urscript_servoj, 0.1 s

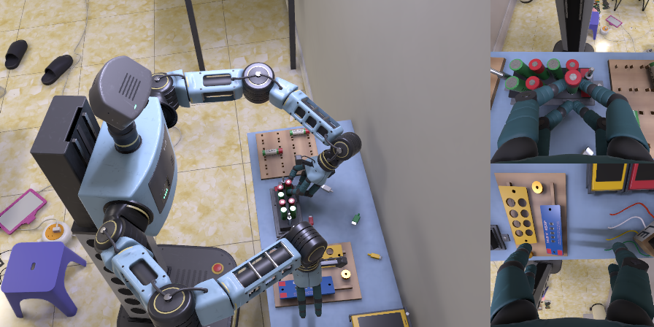R joints 116 49 -113 95 -73 87 -60, 502 -248 154, 0 0 -100, 19 -98 0, 112, tips 19 -66 131, 19 66 131, -19 66 131, -19 -66 131. L joints 90 18 -107 57 -50 102 139, 452 102 57, -63 -14 -76, -20 98 -1, 13, tips 19 15 131, 19 -14 130, -19 -5 131, -19 7 130. Torso joints 619. Base. Camera 531 -813 1411, -14 59 -80, 99 11 -9
servoj([2.0320, 0.8632, -1.9661, 1.6500, -1.2816, 1.5114, -1.0394]) # right
rq_move(0) # right
set_thumb([0.019, -0.066, 0.131]) # right
set_index([0.019, 0.066, 0.131]) # right
set_middle([-0.019, 0.066, 0.131]) # right
set_ring([-0.019, -0.066, 0.131]) # right
servoj([1.5664, 0.3119, -1.8621, 1.0006, -0.8796, 1.7778, 2.4305]) # left
rq_move(225) # left
set_thumb([0.019, 0.015, 0.131]) # left
set_index([0.019, -0.014, 0.130]) # left
set_middle([-0.019, -0.005, 0.131]) # left
set_ring([-0.019, 0.007, 0.130]) # left
set_torso([0.619])
set_base([0.000, 0.000, 0.0000])

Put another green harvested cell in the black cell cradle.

servoj([1.5531, 0.3058, -1.8666, 0.9887, -0.8862, 1.7682, 2.4194]) # left
rq_move(255) # left
set_thumb([0.019, 0.008, 0.128]) # left
set_index([0.018, -0.005, 0.127]) # left
set_middle([-0.019, 0.006, 0.126]) # left
set_ring([-0.019, -0.003, 0.125]) # left
set_base([0.000, 0.000, -0.0002])
